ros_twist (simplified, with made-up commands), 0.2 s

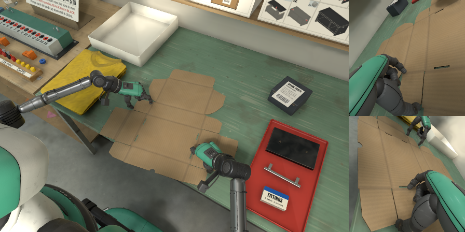R 459 -184 20, 7 14 -99, 41 90 15, 47, tips 10 4 123, 15 89 124, 6 43 74, -10 40 66, -21 39 59. L 569 162 20, 9 -12 -99, -62 77 -15, 47, tips 14 -4 123, 15 -89 124, 6 -43 74, -10 -40 66, -21 -39 59. Base. Camera 141 -317 838, 45 33 -83, 51 -86 -6

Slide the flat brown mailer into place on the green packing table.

right_twist: {linear: {x: -0.122, y: 0.054, z: 0.002}, angular: {x: -0.01, y: 0.01, z: -0.43}}
right_gripper: {position: 0.047}
right_thumb: {thumb_x: 0.000, thumb_y: 0.000, thumb_z: 0.000}
right_index: {index_x: 0.000, index_y: 0.000, index_z: 0.000}
right_middle: {middle_x: 0.000, middle_y: 0.000, middle_z: 0.000}
right_ring: {ring_x: 0.000, ring_y: 0.000, ring_z: 0.000}
right_little: {little_x: 0.000, little_y: 0.000, little_z: 0.000}
left_twist: {linear: {x: 0.036, y: -0.003, z: -0.003}, angular: {x: 0.01, y: 0.01, z: -0.44}}
left_gripper: {position: 0.047}
left_thumb: {thumb_x: 0.000, thumb_y: 0.000, thumb_z: 0.000}
left_index: {index_x: 0.000, index_y: 0.000, index_z: 0.000}
left_middle: {middle_x: 0.000, middle_y: 0.000, middle_z: 0.000}
left_ring: {ring_x: 0.000, ring_y: 0.000, ring_z: 0.000}
left_little: {little_x: 0.000, little_y: 0.000, little_z: 0.000}
cmd_vel: {linear: {x: 0.000, y: 0.000}, angular: {z: 0.00}}
